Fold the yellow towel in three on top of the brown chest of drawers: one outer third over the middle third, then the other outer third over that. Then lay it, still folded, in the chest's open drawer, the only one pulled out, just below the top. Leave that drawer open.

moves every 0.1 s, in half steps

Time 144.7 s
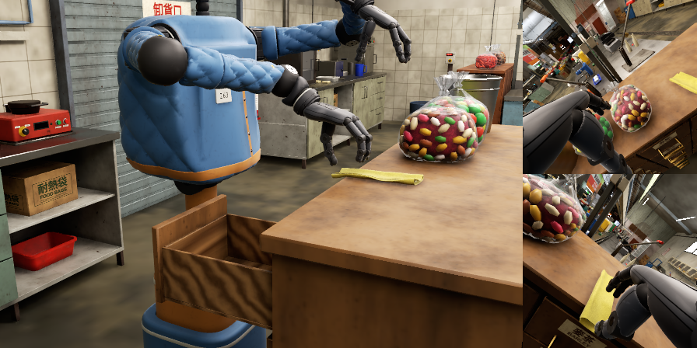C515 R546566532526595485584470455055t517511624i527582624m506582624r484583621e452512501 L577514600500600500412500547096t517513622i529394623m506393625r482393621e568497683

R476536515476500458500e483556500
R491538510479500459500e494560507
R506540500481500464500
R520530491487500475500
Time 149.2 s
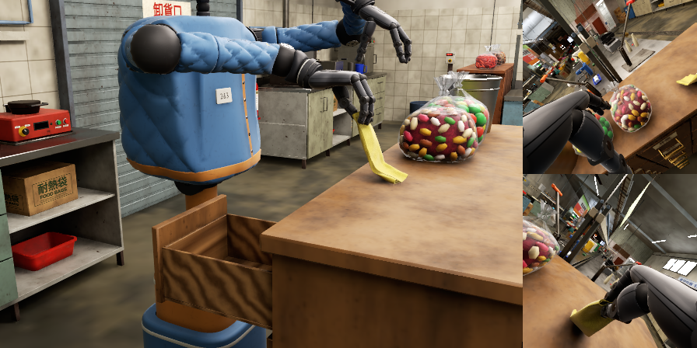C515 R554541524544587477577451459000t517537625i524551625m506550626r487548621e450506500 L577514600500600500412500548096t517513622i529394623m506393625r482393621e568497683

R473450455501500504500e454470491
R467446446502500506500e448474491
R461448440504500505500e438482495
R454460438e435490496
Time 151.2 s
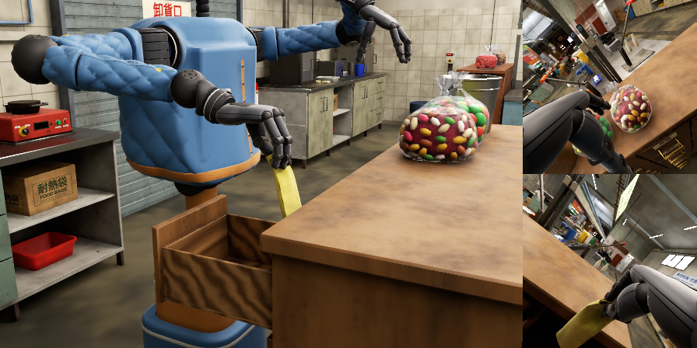C515 R509556478542588477577452459000t517537625i524551625m506550626r487548621e393510506 L577514600500600500412500548096t517513622i529394623m506393625r482393621e568497683

R506584500
R504584501501500502500
R503582501502500506500e542504480
R499580503503500509500e541504483
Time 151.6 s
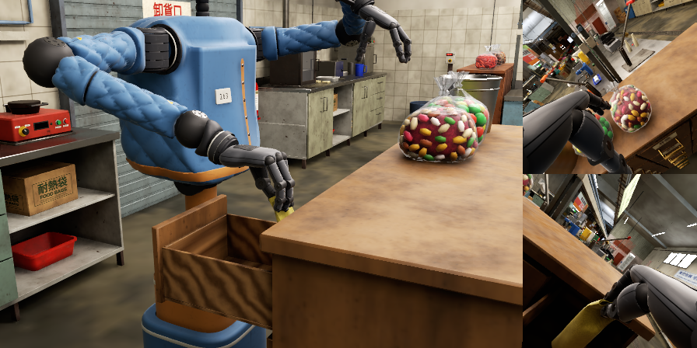C515 R510576478541589478578454458000t517537625i524551625m506550626r487548621e400511503 L577514600500600500412500547096t517513622i529394623m506393625r482393621e568497683

R485574512509500518500e529502487
R467570521515500529500
R458562524519500534500t502519494
R455560527519500536500
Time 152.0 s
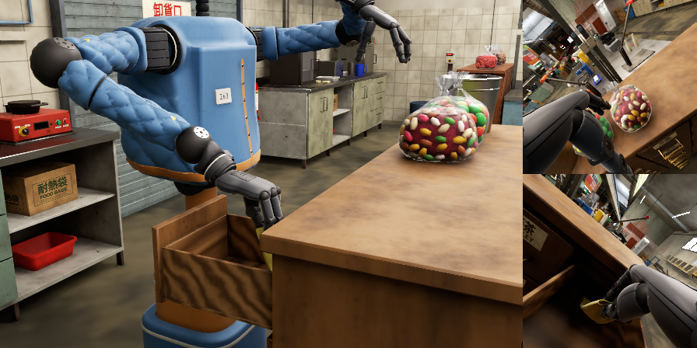C515 R502592482521597489586477454000t517537625i524551625m506550626r487548621e403512502 L577514600500600500412500547096t517513622i529394623m506393625r482393621e568497683

R453558530519500536500
R450554531519500534500e510506498
R452546530517500530500
R453540528513500525500
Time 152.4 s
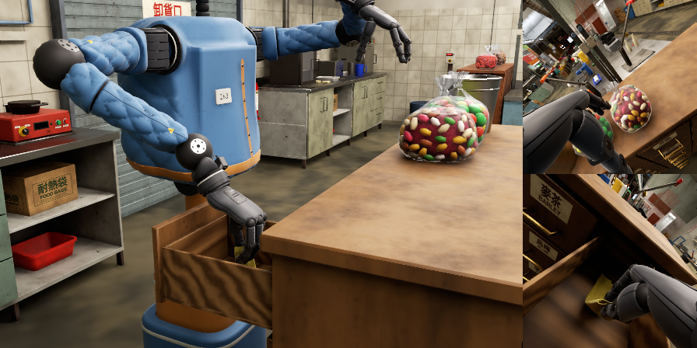C515 R491604488497600502588503453000t517537625i524551625m506550626r487548621e405512501 L577514600500600500412500547096t517513622i529394623m506393625r482393621e568497683

R467528521509500518500
R478520516507500514500
R483516512507500512500
R484514510505500509500
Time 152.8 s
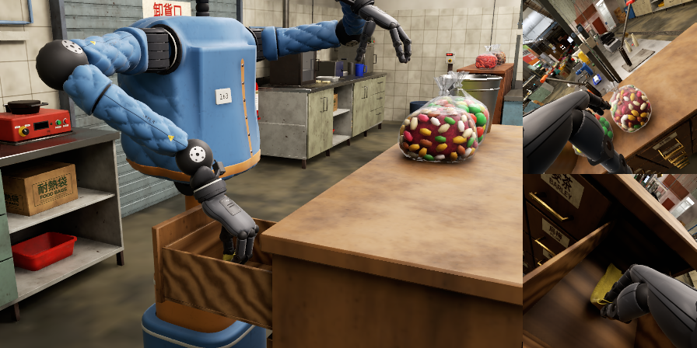C515 R486609491486599507587515454000t517537625i524551625m506550626r487548621e406513501 L577514600500600500412500548096t517513622i529394623m506393625r482393621e568497683

R490506508504500505500
R497500503501500502500
R501496502
hold
hold
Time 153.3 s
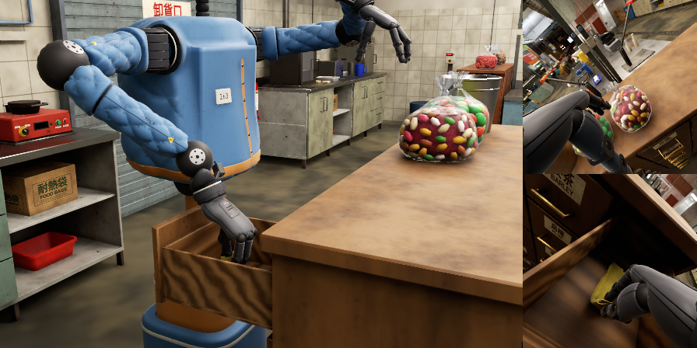C515 R485610492485599508587517454000t517537625i524551625m506550626r487548621e407513501 L577514600500600500412500548096t517513622i529394623m506393625r482393621e568497683

hold
Rt501514496i500496499m500498498r500504501
R497496503t500495500i502517503m500513501r498517503
Rt500474500i503529502m500531501r497534502
R497496503t500467499i503533500m500533500r497535500
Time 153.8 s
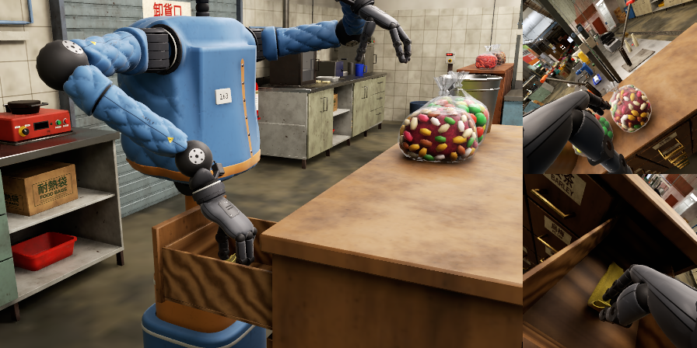C515 R485610492485599508587517454029t517524626i525569629m506570628r485572624e407513501 L577514600500600500412500548096t517513622i529394623m506393625r482393621e568497683

R497492503t500472498i503526497m500522498r498522498
R497486503t500486498i502515496m500514497r499511498
R496472506r499505499
R496454506499500498500
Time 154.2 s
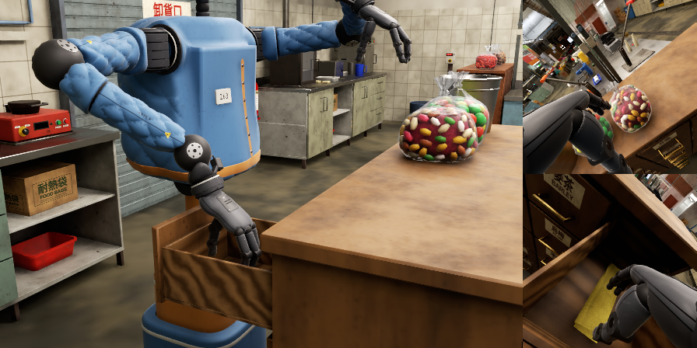C515 R484606492485599508587517454069t517504624i527590625m506589625r484589621e404512501 L577514600500600500412500548096t517513622i529394623m506393625r482393621e568497683

R494432507496500495500
R494416507495500493500
R494408507495500493500
R497404503495500493500
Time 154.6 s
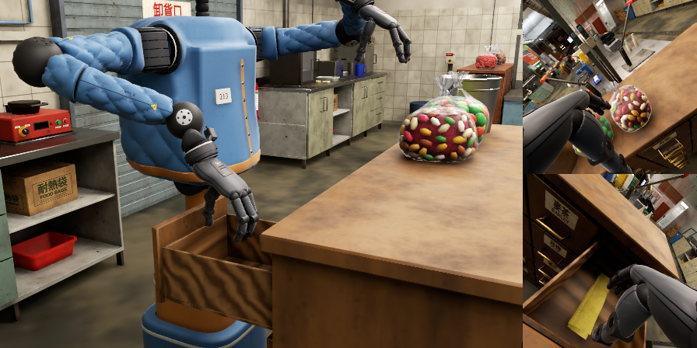C515 R483588493490599505588511453070t517503624i528590625m506590624r484590621e393511506 L577514600500600500412500548096t517513622i529394623m506393625r482393621e568497683

R499404503495500491500
R497404503497500491500
R497408503497500491500
R499416504495500491500
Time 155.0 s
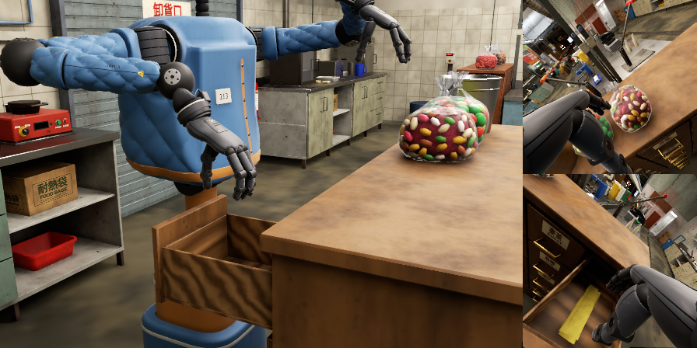C515 R483568493498600501588503453070t517503624i528590625m506590624r484590621e385511510 L577514600500600500412500547096t517513622i529394623m506393625r482393621e568497683

R499434504496500495500
R499452503499500496500
R499474503
hold
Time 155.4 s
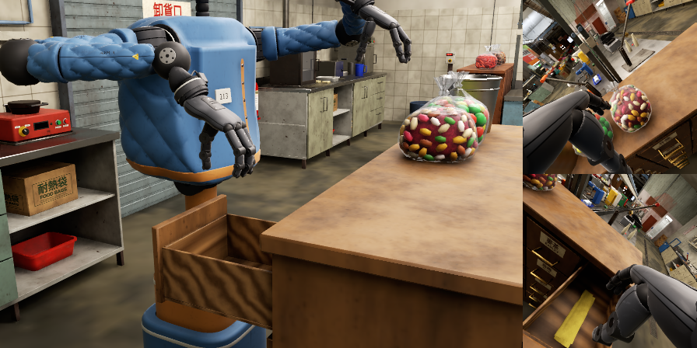C515 R483560493500600500588500453070t517503624i528590625m506590624r484590621e383511512 L577514600500600500412500548096t517513622i529394623m506393625r482393621e568497683

hold
hold
hold
hold
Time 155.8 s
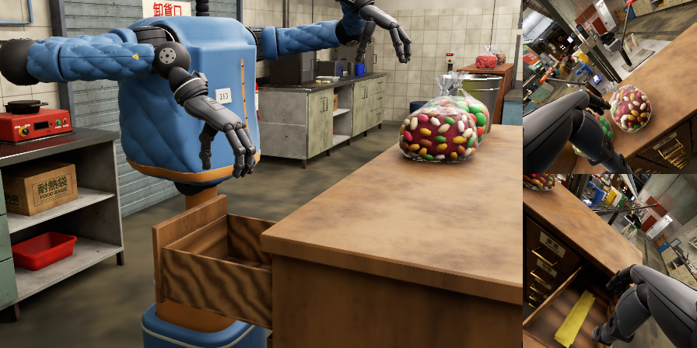C515 R483560493500600500588500453070t517503624i528590625m506590624r484590621e383511512 L577514600500600500412500548096t517513622i529394623m506393625r482393621e568497683

hold
hold
hold
hold
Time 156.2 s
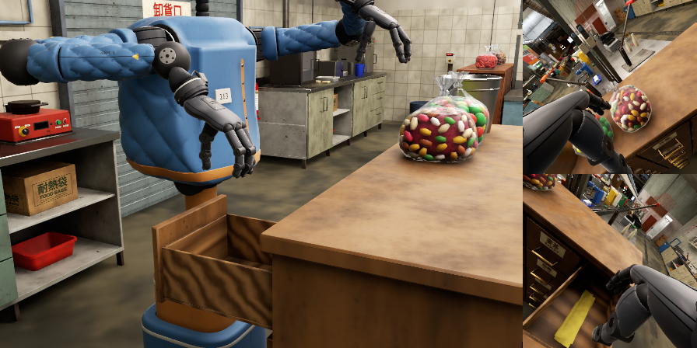C515 R483560493500600500588500453070t517503624i528590625m506590624r484590621e383511512 L577514600500600500412500548096t517513622i529394623m506393625r482393621e568497683

done
